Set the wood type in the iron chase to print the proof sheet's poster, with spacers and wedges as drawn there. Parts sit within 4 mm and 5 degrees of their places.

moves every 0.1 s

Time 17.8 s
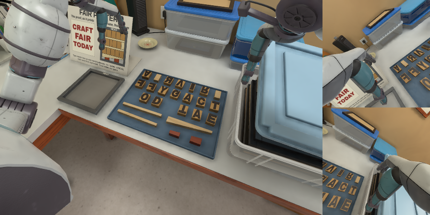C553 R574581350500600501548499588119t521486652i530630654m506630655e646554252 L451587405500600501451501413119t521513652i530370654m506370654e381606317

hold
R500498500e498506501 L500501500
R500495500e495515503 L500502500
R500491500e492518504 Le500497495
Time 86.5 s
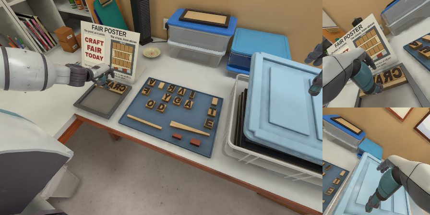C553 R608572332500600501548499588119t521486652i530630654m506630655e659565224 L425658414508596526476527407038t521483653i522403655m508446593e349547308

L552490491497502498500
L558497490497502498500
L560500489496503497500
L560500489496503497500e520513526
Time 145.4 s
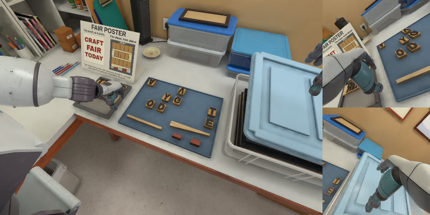C553 R608572332500600501548499588119t521486652i530630654m506630655e659565224 L450654370502600508469508405036t521481653i522403655m509446592e345547301

L550500467501498499500
L550500467
L549501468501499500500e532514544
L546503470501499500500
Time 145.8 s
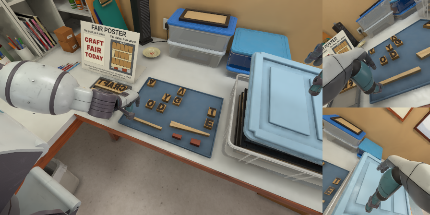C553 R608572332500600501548499588119t521486652i530630654m506630655e659565224 L469655358503600509471510405036t521481653i522403655m509446592e356552318

L534509479501499500500
L519516486
L507511494
hold
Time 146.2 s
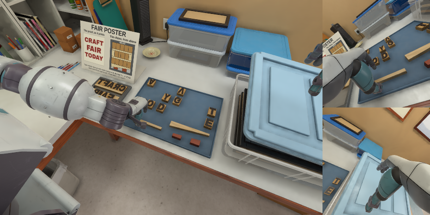C553 R608572332500600501548499588119t521486652i530630654m506630655e659565224 L479659352503599510472511405036t521481653i522403655m509446592e365558329

hold
L500500500
Lt501498500i500502500
L501503500t500495500i500505500
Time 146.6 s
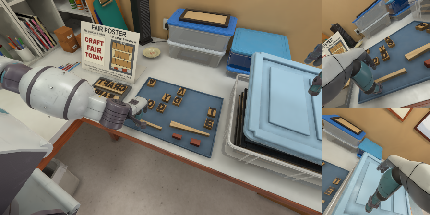C553 R608572332500600501548499588119t521486652i530630654m506630655e659565224 L479659352503599510472511405035t521480653i522404655m509446592e365558329

L501505499t500492500i500508500
L501506499t500490500i501510500
L501505500t500490500i501511500
L501505500t500490500i501505500
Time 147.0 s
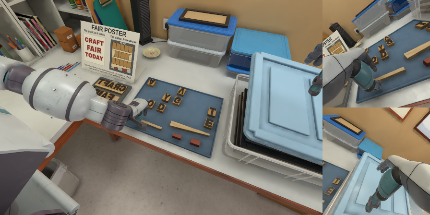C553 R608572332500600501548499588119t521486652i530630654m506630655e659565224 L479662352503599510472511405019t521470653i523415655m509446592e367559330

L501506500t500497500i501505500
L500506500t500497500i500503500
L500506500t500500499
L500506499t501495499i501506499m500500498
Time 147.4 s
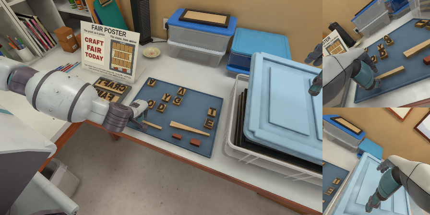C553 R608572332500600501548499588119t521486652i530630654m506630655e659565224 L480664352503599510472511405013t521466653i523419655m509446592e368560331

L500506499t500498500i500501500m500500501
L500505500t500498500i500503499m499500500
L500505500t499502501i499498501m499500502
L500505500t500501500
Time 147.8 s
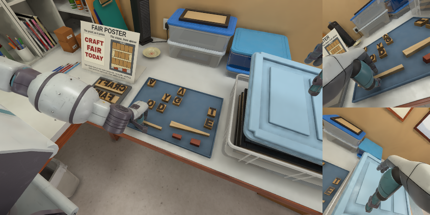C553 R608572332500600501548499588119t521486652i530630654m506630655e659565224 L479666351503599510472511405011t521464653i523420655m508446593e368561331

L500505500
L500505500e503499504
L500504500
L500502501
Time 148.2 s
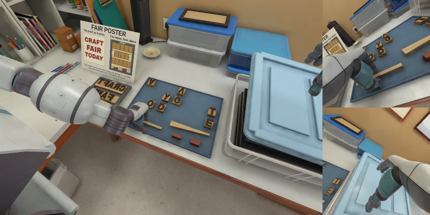C553 R608572332500600501548499588119t521486652i530630654m506630655e659565224 L480668351503599510472511405012t522465653i523419655m508446593e370561332

L500501500
hold
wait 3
Lt500497500i501506499
Lt500496500i501507499
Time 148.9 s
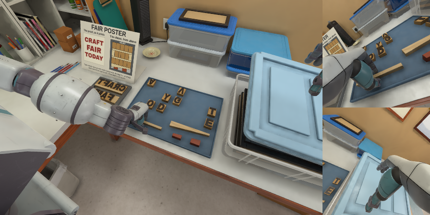C553 R608572332500600501548499588119t521486652i530630654m506630655e659565224 L480668351503599510472511405011t522464653i523420655m508446593e370561332

Li501507500
Lt500497500
Lt500497500i501504500
Li501506500
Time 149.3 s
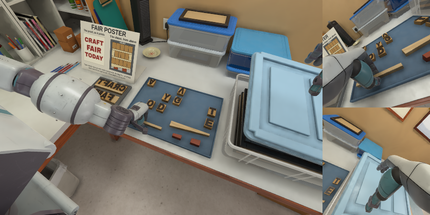C553 R608572332500600501548499588119t521486652i530630654m506630655e659565224 L480668351503599510472511405002t522460653i524428655m508446593e370561332

Lt500497500
Lt500499500i500502499m500500499
Lt500495498i500505497m501500497
Lt500490497i501509496m501501496
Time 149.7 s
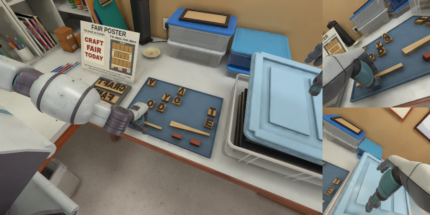C553 R608572332500600501548499588119t521486652i530630654m506630655e659565224 L479668351503599510472511405001t522459653i524430655m508446592e370561332

L500495500t501489497i502510497m500500496
L500484500i502510497m500500496
L496475502m500500496
L490470504i501511496m500500496
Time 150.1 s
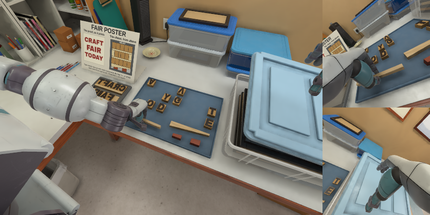C553 R608572332500600501548499588119t521486652i530630654m506630655e659565224 L478661352503599510472511405000t521458653i525430655m509446586e367559330

L477474510m500500496
L462486517
L452495522500499501500m500500496
L448499523
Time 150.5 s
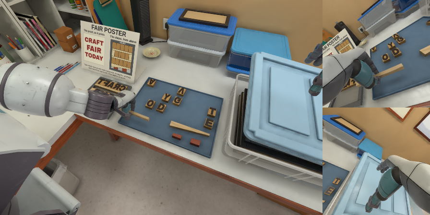C553 R608572332500600501548499588119t521486652i530630654m506630655e659565224 L462655359502599510473510404000t521458653i524430655m509446582e353552315

L448499523
L449498523501500500500t502490497i502510497m500499498e474487457
L449498523501499501500e479491459
L449499523
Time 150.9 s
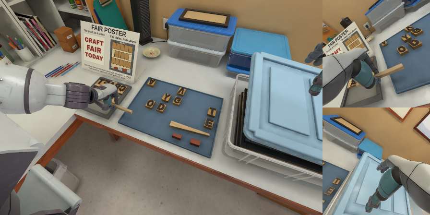C553 R608572332500600501548499588119t521486652i530630654m506630655e659565224 L439655369501599511473511404000t522458653i525430655m509445580e342546296

L448500522
L449499523
L450500523501499501500
L452502522
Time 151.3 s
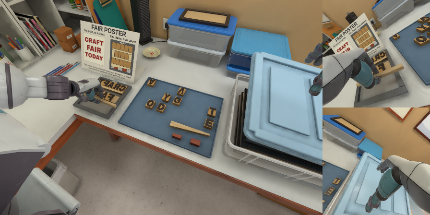C553 R608572332500600501548499588119t521486652i530630654m506630655e659565224 L420654377500599511474511404000t522458653i525430655m509445579e338541284

L462508517e497498491
L477514510
L490514504501500501500
L497508501
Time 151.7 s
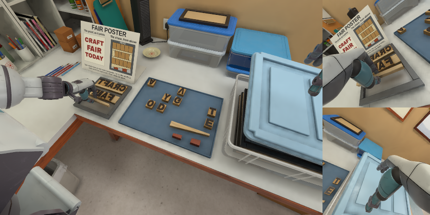C553 R608572332500600501548499588119t521486652i530630654m506630655e659565224 L409660382500599512474511404000t522458653i525430655m509445579e338542283

hold
hold
hold
hold
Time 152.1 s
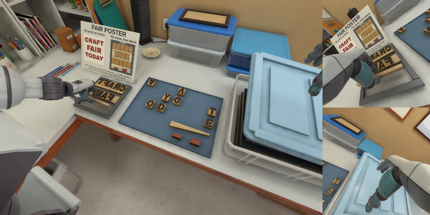C553 R608572332500600501548499588119t521486652i530630654m506630655e659565224 L409660382499599512474512404000t522458653i525430655m509445579e337542283

L501505501498499502500
L503510502497498503500
L503511501498499503500
L502509500
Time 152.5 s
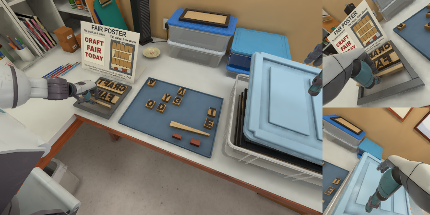C553 R608572332500600501548499588119t521486652i530630654m506630655e659565224 L409663382496599509475508404000t522458653i525430655m509445579e339542287

L503506499
L504503498
L502504498499500499500
L500506499499500498500
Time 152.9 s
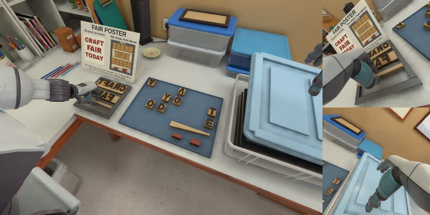C553 R608572332500600501548499588119t521486652i530630654m506630655e659565224 L410665382496600509475508403000t522458653i525430655m509445579e340543289

L499508500498500496500
L499508501498500495500
L499505501
L500502500
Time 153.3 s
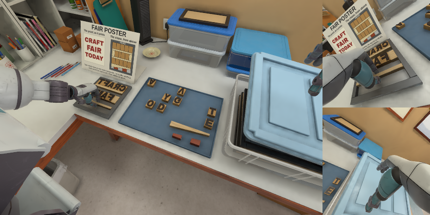C553 R608572332500600501548499588119t521486652i530630654m506630655e659565224 L410669382501600507475507403000t522458653i525430655m509445579e340544290

hold
hold
L499499500501500499500t502493498i501508497m500499499
L498499500503500499500t500497499i500503499m500500499
L498499499506500498500t500501500i500499500m500501500
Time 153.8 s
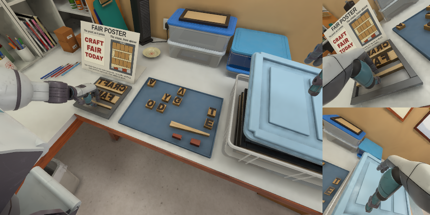C553 R608572332500600501548499588119t521486652i530630654m506630655e659565224 L409668382502600509475509403001t522458653i525430655m509444579e339544288

L498498499510500497500m500501501
L498498499512500497500t500501500i500499500
L499498499513500497500i500499500e494513482
L500498499512500497500t500503500i500497500
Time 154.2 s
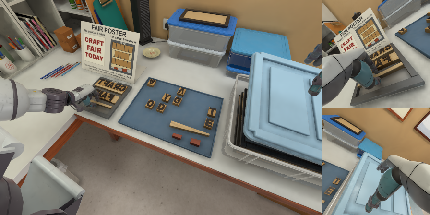C553 R608572332500600501548499588119t521486652i530630654m506630655e659565224 L409667382506597525476525406003t522460653i525428655m509445580e337548282

L501498500510500497500t500507500i499491500m500500502e497510489
L502497504506500498500t500510501i498488500m500503505
L503499507503501499500t500512501i498487500m500501508e502499507
L505499512t500512500i498488499m500500506e505494517
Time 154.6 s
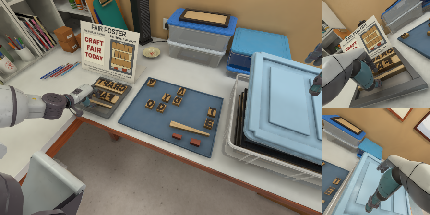C553 R608572332500600501548499588119t521486652i530630654m506630655e659565224 L410666384508594534477535409017t522469653i523417655m509447584e337550280

L506500516499500500500t500512500i498488500m500500504e508492524
L507500518498499500500t500511500i499490500m500499506e509493525
L507501516497500501500e510494524
L507500517497500501500t500505500i500497500
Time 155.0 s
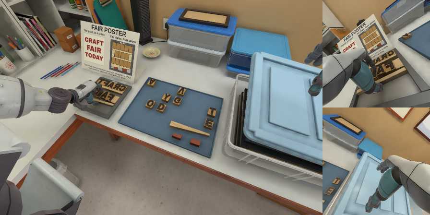C553 R608572332500600501548499588119t521486652i530630654m506630655e659565224 L412666390508594532477533409035t521481653i522405655m509447591e340547290

L507501517t500503500
L507501518498500501500
L506500517498500501500
L505500515
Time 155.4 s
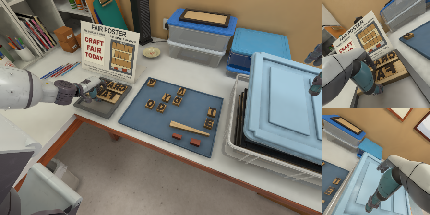C553 R608572332500600501548499588119t521486652i530630654m506630655e659565224 L415666397507596528476529407041t521486653i522403655m509446593e343547297

L504500510t501499500
L502499506
Lt501498500
L499499497499500500500
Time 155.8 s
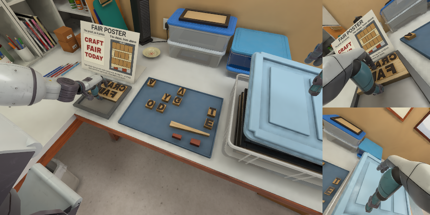C553 R608572332500600501548499588119t521486652i530630654m506630655e659565224 L416666400507596528476529407041t522486653i522403655m509446593e344548299

L498497495t500497500
L499488496499500500500
L504478498
L520476496499501499500t500498500
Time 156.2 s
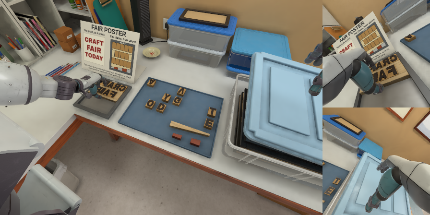C553 R608572332500600501548499588119t521486652i530630654m506630655e659565224 L417661399507596527476528407039t522483653i522403655m509446593e342546295

L537481492498501499500
L551490490497502498500
L558496489496502497500
L560500488496502497500
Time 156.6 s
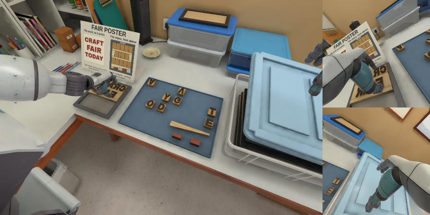C553 R608572332500600501548499588119t521486652i530630654m506630655e659565224 L436655395511597523475525406037t522482653i522403655m509446593e345547302

L559500488496502497500
L559499488497502497500
L559499488497503497500
L559500488497502497500e527509536
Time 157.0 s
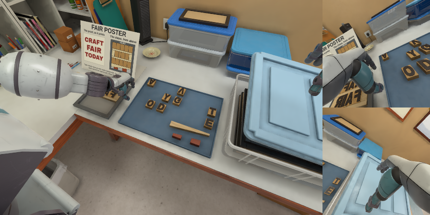C553 R608572332500600501548499588119t521486652i530630654m506630655e659565224 L459655391515597518473522406037t522482653i522403655m509446593e354551316

L559499488496502497500
L559498489496502497500
L559500487496502497500
L559499488497502497500e538510535
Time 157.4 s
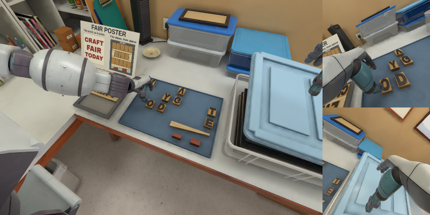C553 R608572332500600501548499588119t521486652i530630654m506630655e659565224 L488655385521597512471517406037t522482653i522403655m509446593e368556331

L559499488497502497500e541509534
L559499488497502497500e542510532
L559500488497502497500e544510530
L559500488497502497500e546511528
